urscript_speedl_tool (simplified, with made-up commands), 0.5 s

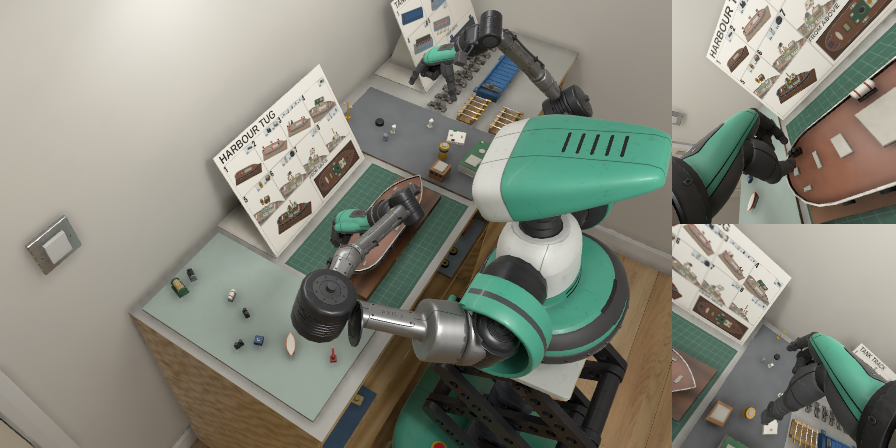R 242 896 1176, -1 100 0, -83 -1 55, 72, tips 15 -12 123, 15 105 124, 6 44 74, -9 40 66, -21 39 60. L 21 1064 807, -21 96 -17, 86 10 -51, 13, tips 14 -27 124, 15 -67 126, 7 -43 68, -10 -41 61, -21 -40 55. Base. Camera 1155, 0 77 64, 100 0 0

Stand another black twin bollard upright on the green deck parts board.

right: speedl(in_tool([0.000, 0.000, 0.000, 0.00, 0.00, 0.00]), a=5)
right: rq_move(65)
right: set_thumb([0.000, 0.000, 0.000])
right: set_index([0.000, 0.000, 0.000])
right: set_middle([0.000, 0.000, 0.000])
right: set_ring([0.000, 0.000, 0.000])
right: set_little([0.000, 0.000, 0.000])
left: speedl(in_tool([-0.157, -0.091, 0.027, -0.06, 0.17, 0.37]), a=5)
left: rq_move(201)
left: set_thumb([0.000, 0.000, 0.000])
left: set_index([0.000, 0.000, 0.000])
left: set_middle([-0.001, -0.001, 0.006])
left: set_ring([0.000, 0.000, 0.005])
left: set_little([0.001, 0.003, 0.004])
set_base([0.000, 0.000, 0.000])
